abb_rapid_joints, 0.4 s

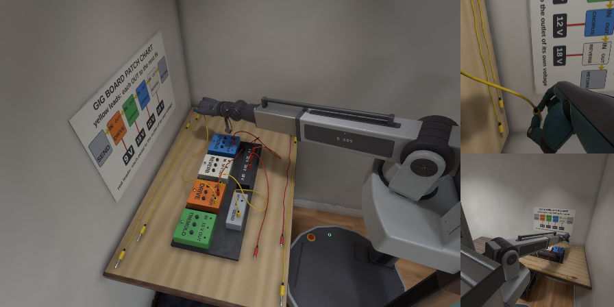R joints 16 76 151 0 -5 -49, 830 -242 150, 47 -61 -63, 88 38 30, 0, tips 18 36 104, 19 59 104, 7 33 70, -8 29 64, -17 31 57. Torso joints 695. Base. Camera 368 641 902, 25 -65 -72, -94 -34 -1
MoveAbsJ [16.2,76.2,150.9,-0.4,-5.3,-49.0], vmax, fine, tool0;
g_MoveTo 0.0;
Set_thumb [18.3,36.0,103.8];
Set_index [19.1,59.2,103.6];
Set_middle [7.0,32.7,69.9];
Set_ring [-7.5,28.7,63.9];
Set_little [-17.1,30.8,56.5];
Set_torso [694.6];
Set_base [0.0,0.0,0.0];

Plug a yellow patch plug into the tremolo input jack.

MoveAbsJ [10.2,75.2,88.4,11.3,4.5,-60.1], vmax, fine, tool0;
Set_thumb [19.4,48.0,95.9];
Set_index [20.7,49.6,98.9];
Set_middle [7.0,32.8,70.4];
Set_ring [-7.8,29.0,62.8];
Set_little [-16.4,31.0,57.7];
